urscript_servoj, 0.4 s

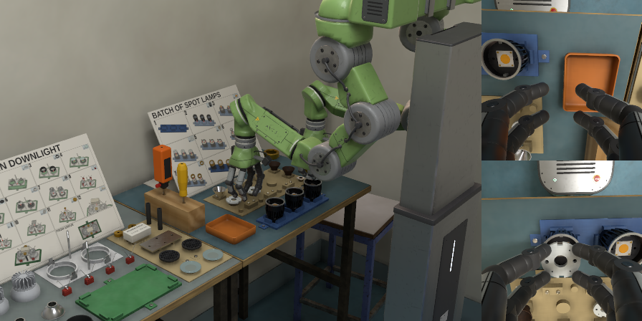R joints -21 -47 72 76 135 126 67, 349 -92 101, 0 0 -100, 0 100 0, 22, tips 19 -19 146, 18 20 147, -18 20 147, -18 -22 147. L joints -2 -36 63 81 52 -137 -36, 391 186 115, 0 0 -100, 0 100 0, 29, tips 18 23 147, 18 -23 147, -18 -23 147, -18 23 147. Torso joints 794. Base. Camera -807 1560 995, 61 -69 -39, -75 -66 0
servoj([-0.3731, -0.8241, 1.2634, 1.3282, 2.3648, 2.2032, 1.1642]) # right
rq_move(210) # right
set_thumb([0.019, -0.019, 0.146]) # right
set_index([0.018, 0.020, 0.147]) # right
set_middle([-0.018, 0.020, 0.147]) # right
set_ring([-0.018, -0.022, 0.147]) # right
servoj([-0.0369, -0.6368, 1.1040, 1.4061, 0.9034, -2.3888, -0.6282]) # left
rq_move(196) # left
set_thumb([0.018, 0.023, 0.147]) # left
set_index([0.018, -0.023, 0.147]) # left
set_middle([-0.018, -0.023, 0.147]) # left
set_ring([-0.018, 0.023, 0.147]) # left
set_torso([0.794])
set_base([0.000, 0.000, 0.0000])

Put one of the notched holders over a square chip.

servoj([-0.3777, -0.8123, 1.2370, 1.3271, 2.3794, 2.1797, 1.1828]) # right
rq_move(240) # right
set_thumb([0.019, -0.014, 0.144]) # right
set_index([0.018, 0.010, 0.143]) # right
set_middle([-0.018, 0.010, 0.143]) # right
set_ring([-0.018, -0.010, 0.143]) # right
set_thumb([0.018, 0.022, 0.146]) # left
